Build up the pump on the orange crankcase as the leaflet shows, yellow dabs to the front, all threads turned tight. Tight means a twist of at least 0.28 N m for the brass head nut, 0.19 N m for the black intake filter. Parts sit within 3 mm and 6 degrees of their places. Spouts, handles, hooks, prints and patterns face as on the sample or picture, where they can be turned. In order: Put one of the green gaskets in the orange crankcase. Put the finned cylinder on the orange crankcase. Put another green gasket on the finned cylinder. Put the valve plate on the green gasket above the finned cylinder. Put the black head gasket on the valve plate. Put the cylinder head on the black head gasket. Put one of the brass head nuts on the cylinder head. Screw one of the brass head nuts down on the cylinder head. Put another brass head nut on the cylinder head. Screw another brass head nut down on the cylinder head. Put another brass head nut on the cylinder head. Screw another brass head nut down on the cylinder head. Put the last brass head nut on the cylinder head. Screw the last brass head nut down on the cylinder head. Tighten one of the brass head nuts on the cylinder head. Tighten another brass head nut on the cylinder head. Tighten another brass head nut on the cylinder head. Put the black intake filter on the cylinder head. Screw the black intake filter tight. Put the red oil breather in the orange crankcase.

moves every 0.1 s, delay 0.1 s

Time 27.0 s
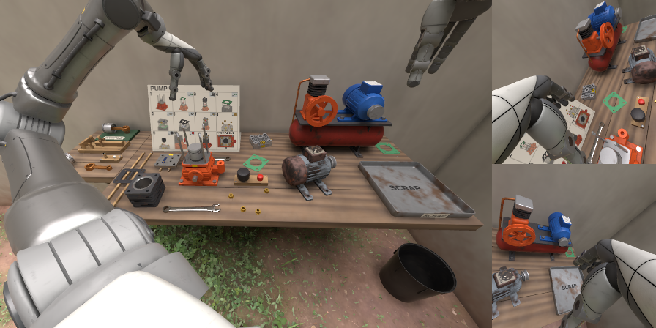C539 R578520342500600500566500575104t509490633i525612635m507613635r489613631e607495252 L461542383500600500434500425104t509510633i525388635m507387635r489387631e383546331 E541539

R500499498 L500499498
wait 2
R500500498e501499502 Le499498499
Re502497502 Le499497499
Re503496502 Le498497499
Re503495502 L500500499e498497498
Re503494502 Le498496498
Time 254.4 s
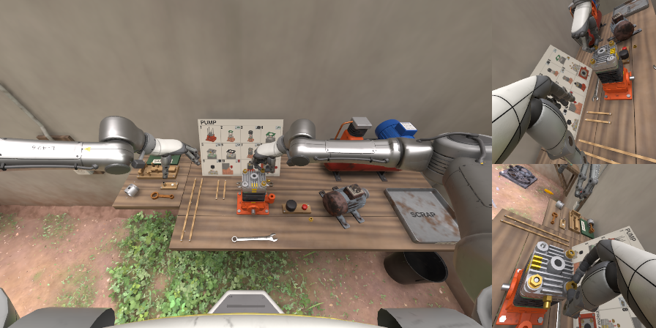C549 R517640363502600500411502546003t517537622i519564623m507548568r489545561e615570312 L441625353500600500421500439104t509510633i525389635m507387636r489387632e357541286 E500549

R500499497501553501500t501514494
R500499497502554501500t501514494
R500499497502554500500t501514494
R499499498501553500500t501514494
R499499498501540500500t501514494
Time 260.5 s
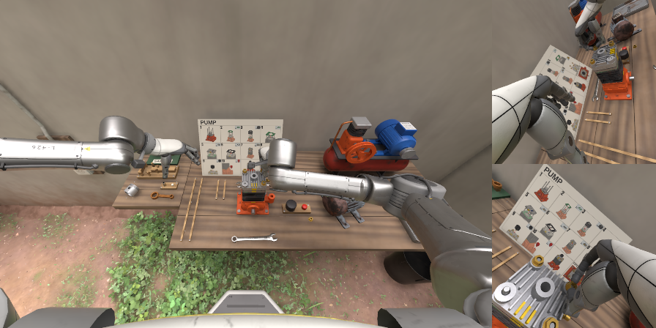C549 R517640363499600500497500600002t518539622i519564624m507549567r489546560e604598306 L441625353500600500421500439104t509510633i525389635m507387636r489387632e357541287 E500549

Rt500513495
Rt500513495
Rt500513495
Rt500507497i501491496
Rt500501500i500499500
R500499499500498500500t500499500i500501500
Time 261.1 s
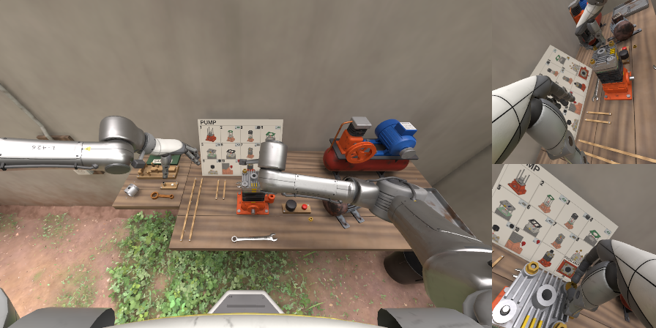C549 R517640363500600501511499599002t518538622i519564624m507549567r489546560e597603307 L441625353500600500421500439104t509510633i525389635m507387636r489387632e357541287 E500549

R500497499500495500500
R501496499500485500500t500499500i500501500e514487501
R501497499500466500500e531475498
R502499499499450500500t500496500i500504500
R503499500499443500500
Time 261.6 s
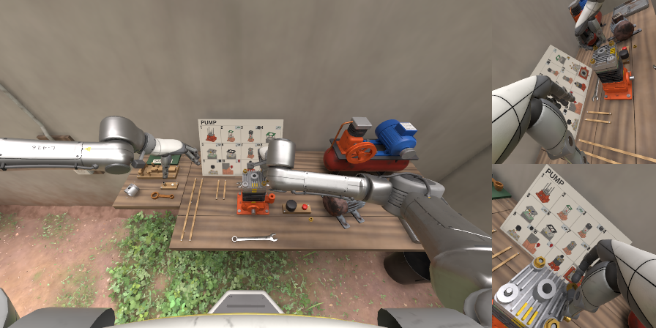C549 R517639363501600500478500598005t517536622i519567624m507549567r489546560e604598307 L441625353500600500421500439104t509510633i525389635m507387636r489387632e357541287 E500549

R502498500500443501500i500504499
R501498500500444501500t500498500i500501499m500499505r500498505
R500498500499446501500i499500499m500498508r500497507
R501497501499449501500i499499500m500498508r500498508
R501497502499452501500m499500507r500499506
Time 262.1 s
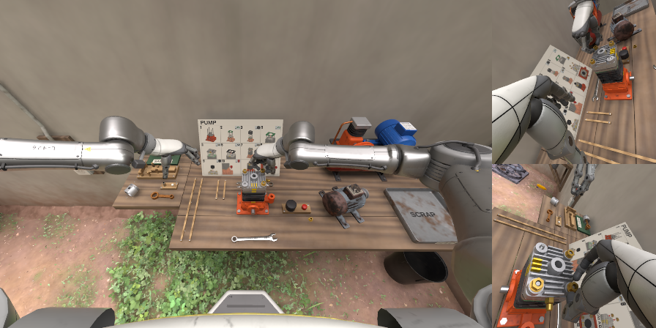C549 R517640363502600500407502537010t517532622i518570623m507547574r489544566e615574311 L441625353500600500421500439104t509510633i525389635m507387636r489387632e357541287 E500549

R500497501499452501500m499500505r500500504
R499497499499449501500m500500502
R498498497499446501500m500500502
R498498497499443500500r500500501
R498500498499442499500
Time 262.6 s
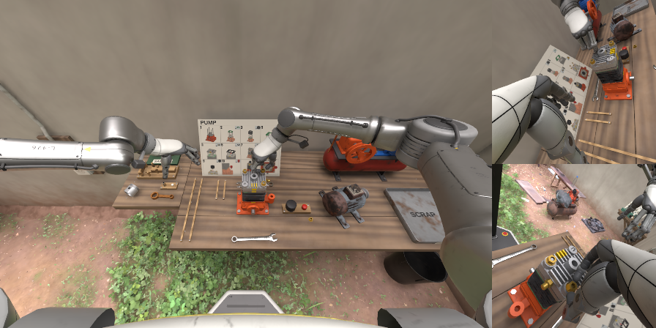C549 R516639364500600502413501451010t517532622i518570624m507546579r489543571e602566321 L441625353500600500421500439104t509510633i525389635m507387636r489387632e357541286 E500549

R499500498499442499500e439501522
R499500497499442499500
R500500497499443498500
R501500497499458498500e458498509
R501499499500480498500
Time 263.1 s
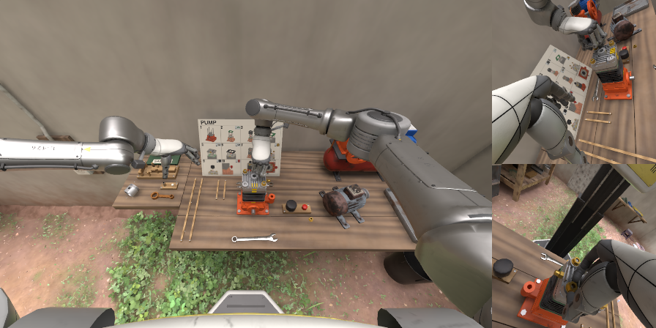C549 R516640363499600501494500400010t517532622i518570624m507546580r489543571e577568330 L441625353500600500421500439104t509510633i525389635m507387636r489387632e357541286 E500549

R502499499500495499500
hold
Ri500499500
R501500498500501500500t500504500i500496500
R501499498500504500500i501495500
